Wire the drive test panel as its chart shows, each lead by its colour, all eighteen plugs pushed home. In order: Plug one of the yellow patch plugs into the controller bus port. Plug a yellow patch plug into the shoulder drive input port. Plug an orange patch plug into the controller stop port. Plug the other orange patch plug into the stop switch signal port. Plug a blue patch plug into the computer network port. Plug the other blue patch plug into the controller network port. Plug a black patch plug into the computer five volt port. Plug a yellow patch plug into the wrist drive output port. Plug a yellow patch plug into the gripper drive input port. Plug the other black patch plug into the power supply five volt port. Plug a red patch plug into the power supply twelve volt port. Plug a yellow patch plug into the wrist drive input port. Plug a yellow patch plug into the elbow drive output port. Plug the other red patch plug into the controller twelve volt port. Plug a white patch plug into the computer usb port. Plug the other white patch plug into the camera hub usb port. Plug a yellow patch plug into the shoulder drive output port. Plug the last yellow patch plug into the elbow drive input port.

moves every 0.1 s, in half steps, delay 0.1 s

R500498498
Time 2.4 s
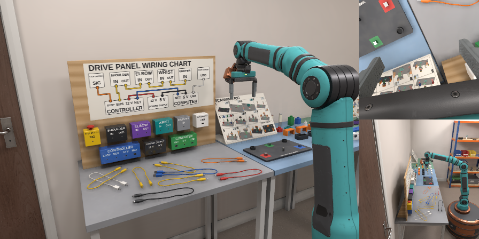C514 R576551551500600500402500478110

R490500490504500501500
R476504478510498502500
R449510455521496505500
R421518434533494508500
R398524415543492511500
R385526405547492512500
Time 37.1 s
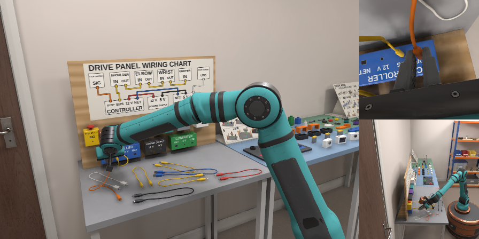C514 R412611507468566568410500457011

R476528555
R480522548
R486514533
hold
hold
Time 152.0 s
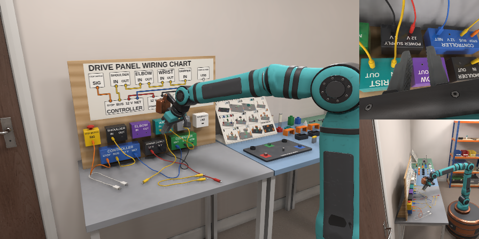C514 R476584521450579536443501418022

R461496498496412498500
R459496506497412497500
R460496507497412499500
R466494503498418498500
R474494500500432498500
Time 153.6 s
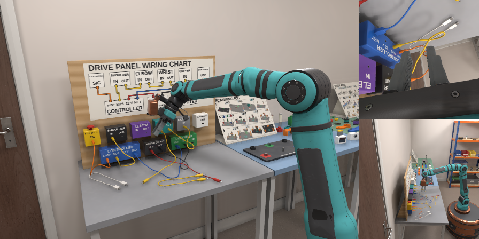C514 R465585515443580480533500406022

R499546361492446514500
R491560370488442514500
R482574389487438513500
R465590429486438512500
R453600466488442511500
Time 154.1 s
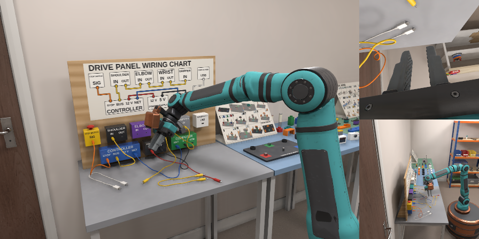C514 R464595489448573456565500424022

R453600493489456508500
R466596503491470505500
R481582501495484504500
R493566500498492501500
R500544500
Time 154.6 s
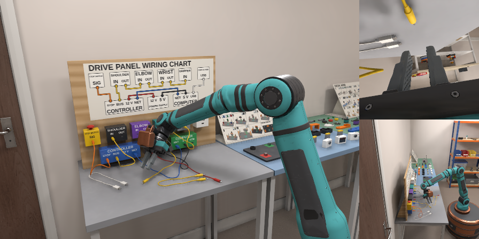C514 R456614486460567438584500445022

hold
hold
hold
hold
R502512503500496500500
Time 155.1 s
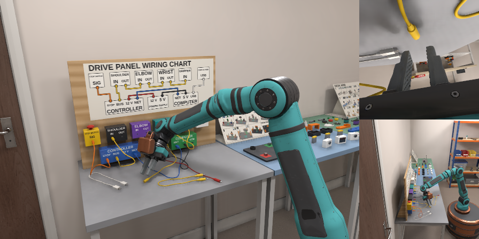C514 R456620486461567437585500447022

R503528505500492500500
R504540507
R504540502
R504526500
hold
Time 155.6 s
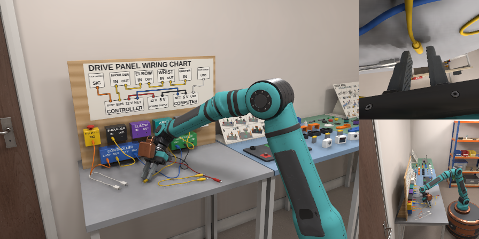C514 R456626487463567436586500450022

hold
hold
R502498499500498500478
hold
hold
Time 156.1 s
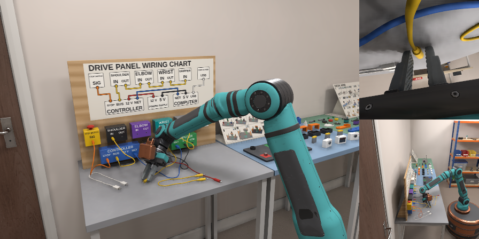C514 R456628487463567436587500450011

hold
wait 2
R502476499
R502450499500504500500
R501418506501518502500
R503400512501534502500
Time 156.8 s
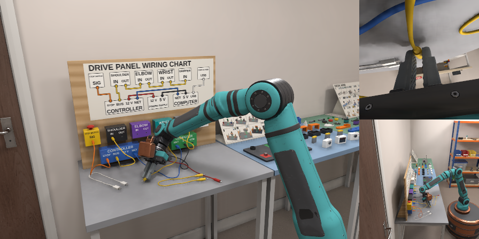C514 R456624487463567436586499450011

R502402522501554502500
R502416528500570500500
R502430534500582500500
R505438540501588501500
R506442546502590501500
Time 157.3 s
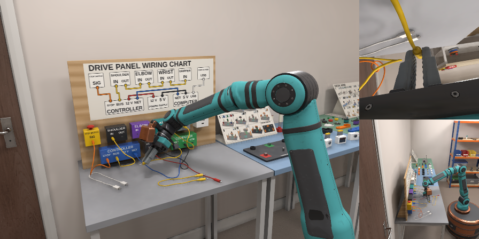C514 R456607492441567456559499420011

R506446549502590501500
R506448556502590501500
R505450561502588501500
R507454563502588500500
R507456563502588500500
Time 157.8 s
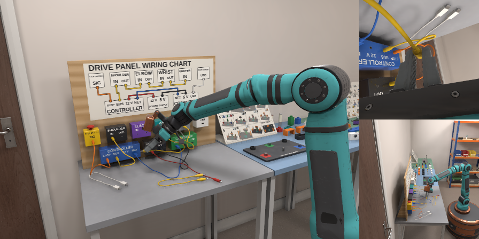C514 R456597503426568497503499400011

R508460558502582502500
R508464553502574502500
R507470548502566501500
R508472544503562501500
R509474540503560501500
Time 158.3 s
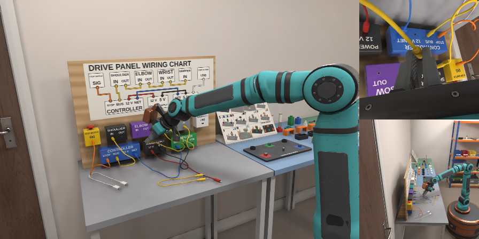C514 R458591514435568534452499412011

R509474539503558501500
R509476540502560499500
R510478543502562499500
R505484554503560500500
R498494564503554500500
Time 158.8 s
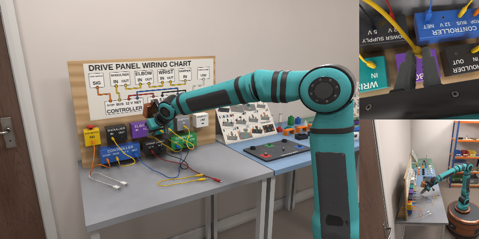C514 R459587522454568557421499438011

R490504569503540500500
R483514569501526498500
R481520560
R480520553
R485514535
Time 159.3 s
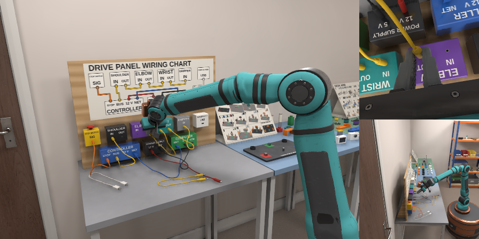C514 R456589535469568567410500457011

R492506521
R499500506
hold
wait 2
R499498502502502501500
R497496507
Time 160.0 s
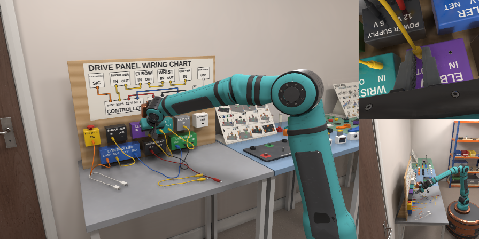C514 R455590539469567567410500457011

R496496509
R497496512500502500500
R498496510
R498496508
hold
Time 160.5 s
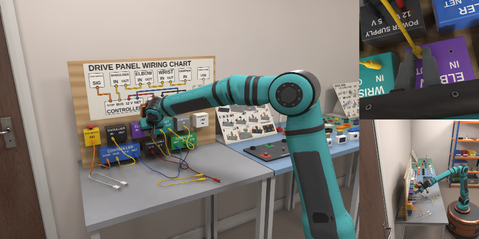C514 R454591541469567568409500459011

hold
hold
hold
R497498507
R493498515
R490498522
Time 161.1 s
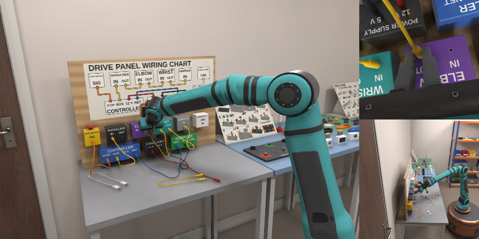C514 R453590542470567568409500459011

R490498522
R491498520
R494498513
R498498505
R500498500
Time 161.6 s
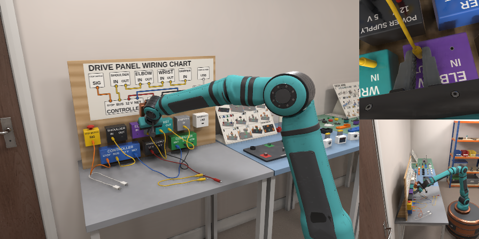C514 R452590544470568567409500459011

R503498497
hold
R503498497
hold
hold
R503498497500500500514
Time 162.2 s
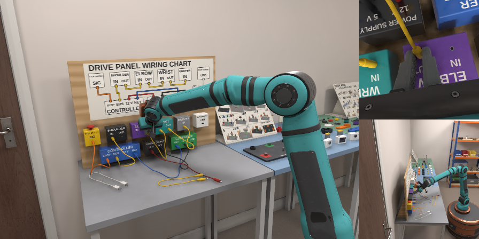C514 R452590544469567568409500459011

R503498497500500500511
hold
hold
R505488489
R513474475
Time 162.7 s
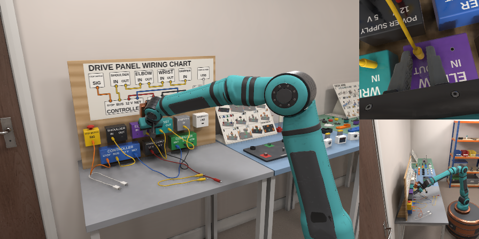C514 R452591543469567568409500459022

R528460449500504500500
R547454416500510500500
R564462388498518499500
R575476371498526499500
R582490363498532499500
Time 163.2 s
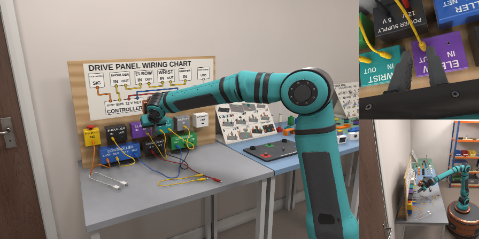C514 R460584530473567569407500464022

R585498361496536499500
R586502374496546499500
R583502396494560498500
R569504442494574499500
R547504497492584499500
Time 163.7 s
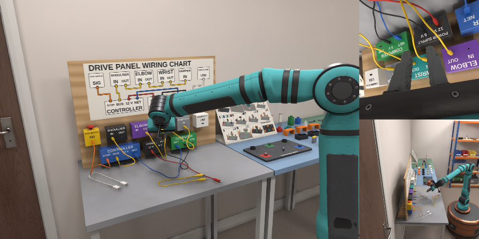C514 R476584505495569572400499493022

R523504538492582500500
R508504560494570501500
R501502551496550499500
R500498534497530499500
hold
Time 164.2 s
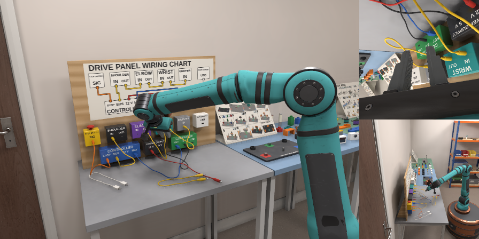C514 R479585512527572564408500539022

R502496504500504500500
hold
hold
R520500486498512501500
R541504470496526502500
R569508449494546505500
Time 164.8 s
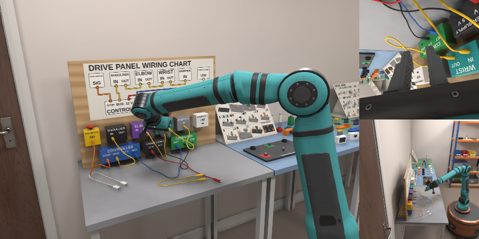C514 R480585513530572562410500543022

R590510434492562506500
R601514431491574508500
R603518434490580507500
R598522444491584508500
R592526450492584509500
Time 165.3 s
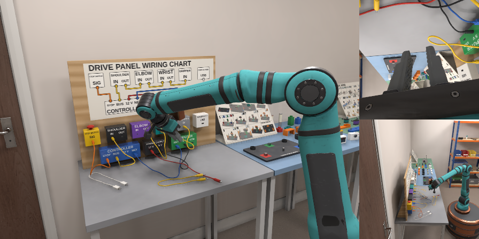C514 R496588502548577543434499575022

R590530455493584510500
R587534456493584512500
R586538457497584514500
R584542459498582514500
R583546458500582512500
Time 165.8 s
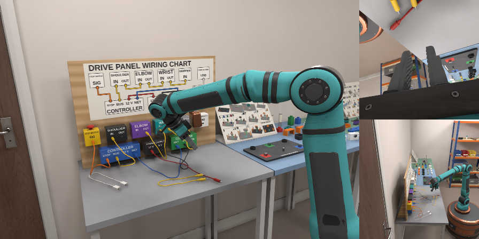C514 R513595493556582509485499599022

R580552459500582512500
R577558460501582512500
R573566464502578512500
R560572471503564510500
R543578479503546507500
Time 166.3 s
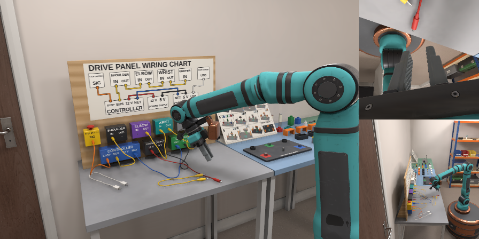C514 R529606485546587480540500592022

R525574488502526504500
R513564494
R507542495
hold
hold
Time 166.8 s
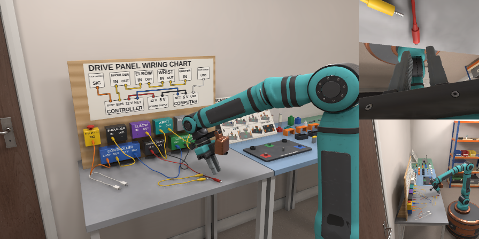C514 R534620483538588473558500581022

hold
hold
R500512500
R500526500
R500540500
R502540499
